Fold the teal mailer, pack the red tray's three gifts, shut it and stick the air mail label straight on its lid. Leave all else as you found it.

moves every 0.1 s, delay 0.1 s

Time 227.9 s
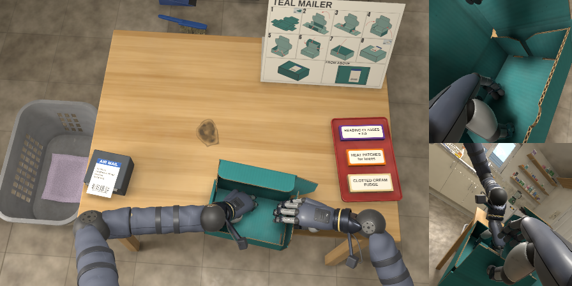C566 R556809330448585513418447520052t515515624i521582625m504583625r487579622l473581611e629801254 L524842345500600500425501434054t515488624i524419625m506418625r490460566l478461560e425789323

R536517495501501506500t500495500
R534519496501501505500t500493501 Lm500498501
R533513496501501504500t500497500
R532499496500500503500
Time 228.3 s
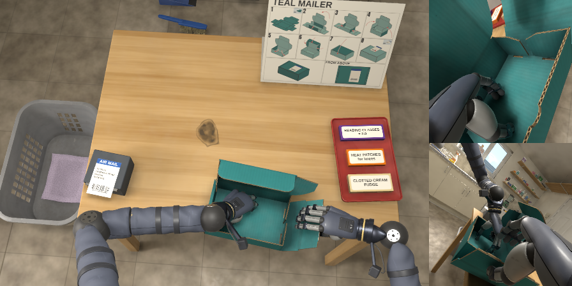C566 R571816327442580516423439521056t515511624i521582625m504582625r487582622l472584609e628802242 L524842345500600500425501434054t515488624i524419625m506418625r490460566l478461560e425789323

R532494496500499503500t500501500e506491494 Lt505491500
R533502496500498505500 Lm500498500
R535511495501498507500
R536516496502498508500
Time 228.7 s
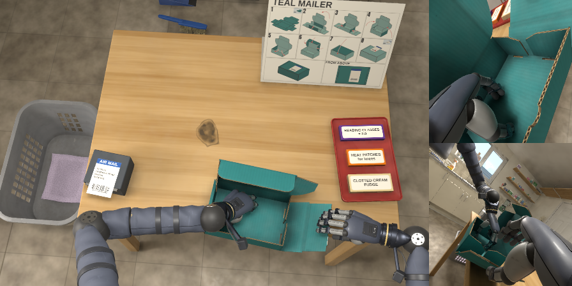C566 R585815324436575516427434519056t515511624i521582625m504582625r487582622l472585609e629801239 L524842345500600501425501434054t515488624i524419625m506418625r490460566l478461560e425789323

R530514497501498507500
R515508499
Li500499500
hold
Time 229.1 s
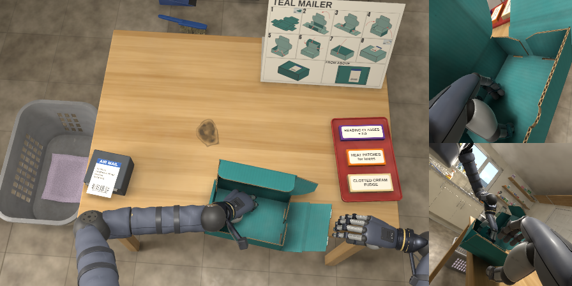C566 R595819323430569516433428516055t515511624i521582625m504582625r487582622l472585609e627803240 L525842345500600500425500434054t515488624i524419625m506418625r490460566l478461560e425789323

R500501502500500500500
hold
hold
R502515501 Lm501498501
R503529501
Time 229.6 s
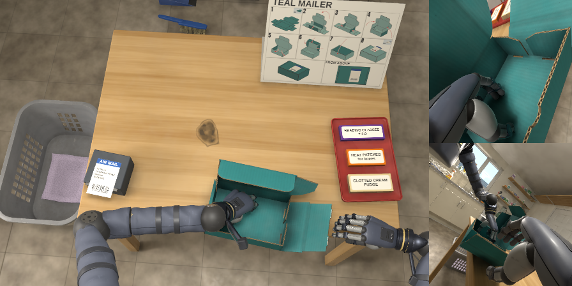C566 R594820323430569516432428516055t515511624i521582625m504582625r487582622l472585609e627803240 L524842345500600500425500434055t515488624i524418625m506418625r490460566l478461560e425789323

R498529503e495507504 Lt505492500
R490519504
R482506506500500501500
R475496508500500502500 Lm500498501
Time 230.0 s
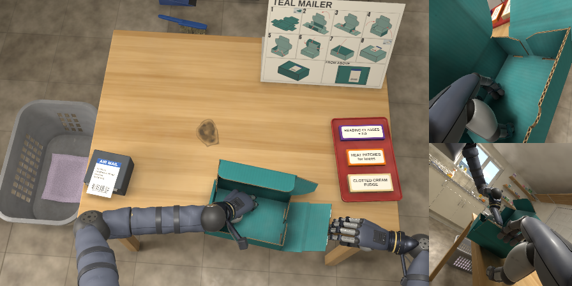C566 R592830323429569516433428516055t515511624i521582625m504582625r487582622l472585609e624806241 L524842345500600500425500434055t515488624i524418625m507418625r490460566l478461560e425789323

R472491510500500502500
R472488510500500503500
R472489510501500503500
R471491510501500503500
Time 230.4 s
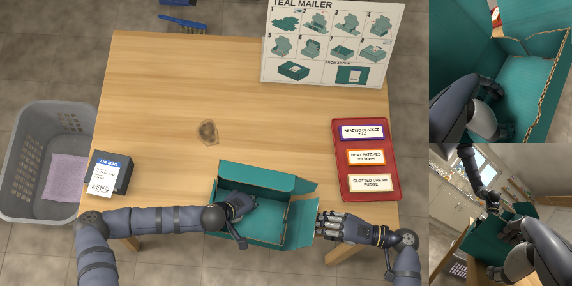C566 R579825327427566517435425515055t515511624i521582625m504582625r487582622l472585609e621809242 L524842345500600500425501434055t515488624i524418625m506418625r490460566l478461560e425789323

R471493510501500503500e492507506
R470494510500500504500e492507507
R470496510500500503500
R470499510
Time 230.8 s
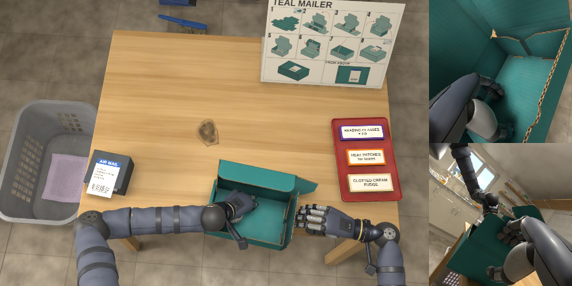C566 R566822331424563517439422514055t515511624i521581625m504582625r487582622l472585609e618813245 L524842345500600501425501434055t515488624i524418625m506418625r490460566l478461560e425789323

R471504509499501494500
R473508507497501486500
R480509505496500481500i500503500 Lt504492500
R488509504496500480500
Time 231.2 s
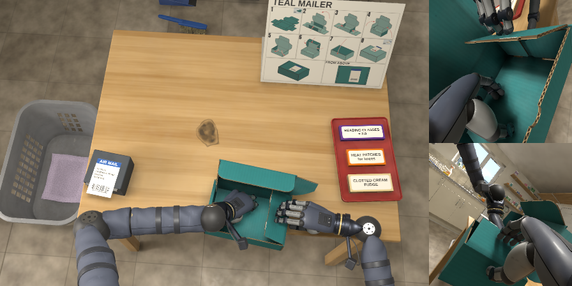C566 R554823334433573515429431516055t515511624i521581625m504581625r487582622l472585609e616814249 L525842345500600501425501434055t515488624i524418625m506418625r490460566l478461560e425789323

R493509504495500480500m500502501
R496509503495500482500i500499500
R499506502498500489500i500499500
R500503502499501496500
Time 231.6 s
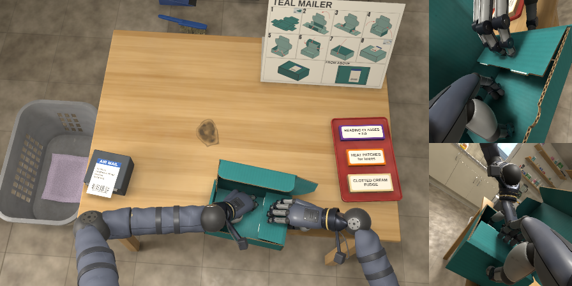C566 R552827334456589510413455520056t515511624i521582625m504582625r487582622l472585609e622808256 L525842345500600501425501434055t515488624i524418625m506418625r490460566l478461560e425789323

hold
R501502502500500500500 Lt505493500
hold
hold
R498504501498500491500t500504500i500496500m500496500r500496500l500496500
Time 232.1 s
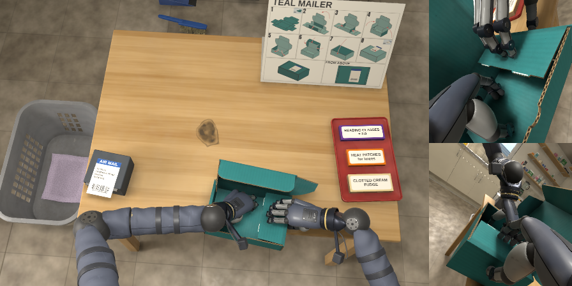C566 R552827335457590510413456520056t515511624i521582625m504583625r487582622l472585609e623807256 L525842345500600501425501434055t515488624i524418625m506418625r490460566l478461560e425789323

R495508501496500483500t500505500i500495500m500495500r500495500l500495500
R496510502495500481500t500505500i500495500m500495500r500495500l500495500
R498511502495500482500t500499500i500495500m500499500r500495500l500495500
R499512501496500483500t500499500i500495500m500501500r500495500l500495500
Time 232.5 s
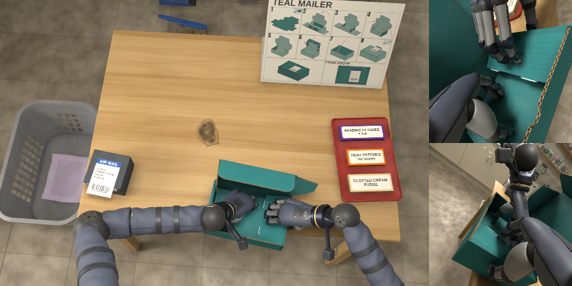C566 R552831334479598505405478522048t515515625i521577625m504578625r487577622l472579609e625805263 L525842345500600501425501434055t515488624i524418625m506418625r490460566l478461560e425789323

R499513501497500485500t500507499m500498499l500495500
R501513501497500489500r500497500
R502514501498500493500t500508499m500496500r500498500
R503514501t500505499i500497499m500496500r500497500l501497500
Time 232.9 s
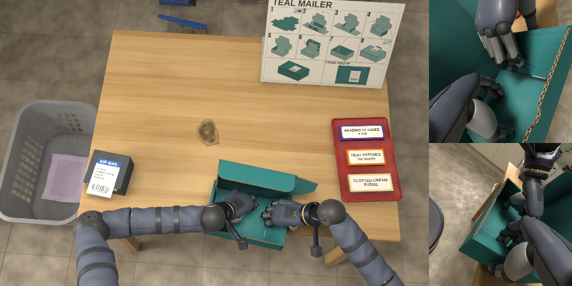C566 R552836334499600500403499523041t515519624i521573625m504577625r487572622l472574609e623804270 L525842345500600501425501434055t515488624i524418625m506418625r490460566l478461560e425789323

R503513501t500504500i500496499r500497500
R504511501t500504500i500495499m500497500r500497500l500497500 Lm501497501
R504507501t500504500m500498500l500498500
R504504501t500505499i500496500m500497500l500498500
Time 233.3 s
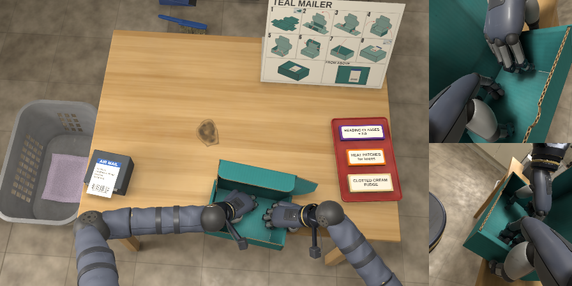C566 R553840334500600500403500523033t515523624i521570624m504573625r487569622l472571609e623804269 L524842345500600501425501434055t515488624i524418625m506418625r490460566l478461560e425789323

R503503501t501507499i500496500m500497500r500499500l500498500
R503502501t501507499i500496500m500497500r500499500l500498500 Lt504493500
R504501501t501508499i500495500m500497500r500498500l500497500
R504501501t500508499i500492499m500496500l500497500
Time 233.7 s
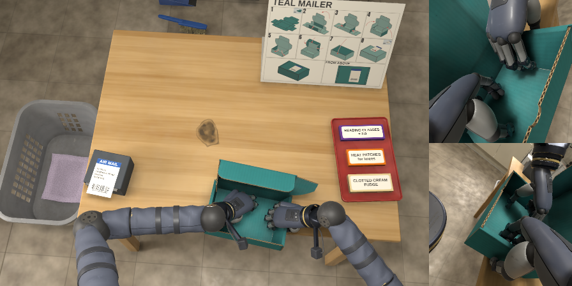C566 R554840334500600500403500523027t516528623i521569625m504570625r487569622l472569609e623804268 L524842345500600501425501433055t515488624i524418625m507418625r490460566l478461560e425789323

R504501501t500509498i500490498m500495499r500497499l500497500
R504501501t500510497i500488497m500493498r500496499l500497500
R503500501t501511497i500488497 Lt504494500
Rt501512497i499487497m500493498 Lm500498500
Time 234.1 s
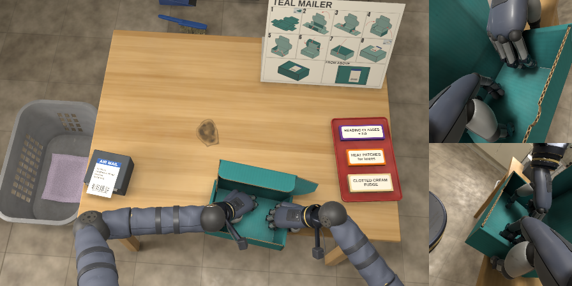C566 R555840334500600500403500523023t515530623i521568625m504569625r487568622l472565609e624804268 L525842345501600501425501434055t516487624i524418625m507418625r490460566l478461560e425789323

R502499501t501513496r501497499 Lm499498500
Rt501515496i499487497r501497499
Rt501517495i500486496m501493498l500499500
R502499501t502518495i500485496m501492498l500498500 Lt503495501
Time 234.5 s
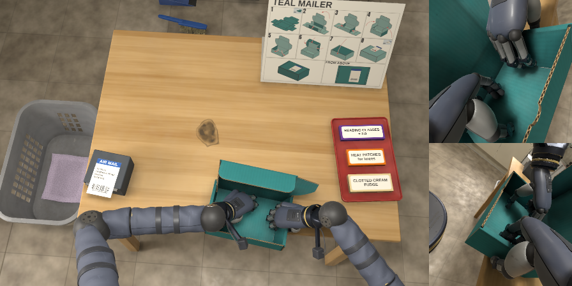C566 R555840333500600500403500523022t515530623i520567625m504568625r488567621l472564609e624804268 L525842345501600500425501434055t516487624i524418625m506417625r490460566l478461560e425789323

Rt502519494i500484496 Lm500499501
Rt502520493i499483495m500491497r500497499l500498500
Rt502521492i499483494m500491497l500498500 Lm500500501
Rt502522491i499483494l500498500 Lt503495500
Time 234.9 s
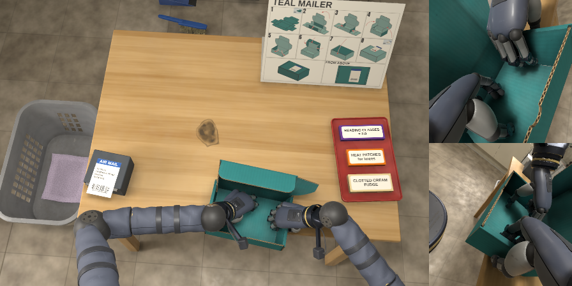C566 R555840333500600500403500523016t515533623i521564625m504565625r488565621l472562609e624803268 L525842345500600500425500434055t516488625i524418625m506417625r490460566l478461560e426789323

Rt502523491m500493498r500499500
Rt503523491i500485495m500494498
R499498502t503524490i500486495r500499500l500499500 Lt503495500
Rt503525490i500486495m500495499r500499500l500498500
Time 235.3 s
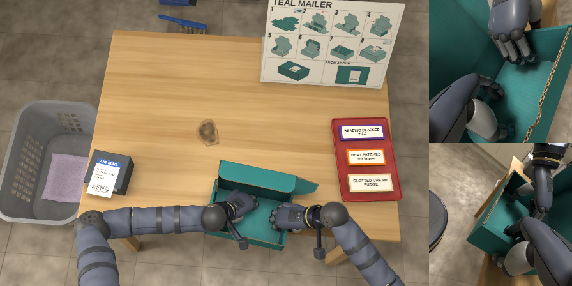C566 R556840333500600500403500523008t515536623i521558624m504559624r488564620l472560609e624803268 L525842345500600501425501434055t515488624i524418625m506418625r490460566l478461560e426789323

Rt503526489i499486495m500496499r500498500
Rt503526488m500495499l500498500 Lt503494500
Rt503528487i499485494m501494498r500498500l500497500
Rt504530486i499484494m501493498r500498500
Rt504531485i499483493 Lt502494500
Rt504532484m500493497r500498500l501498499
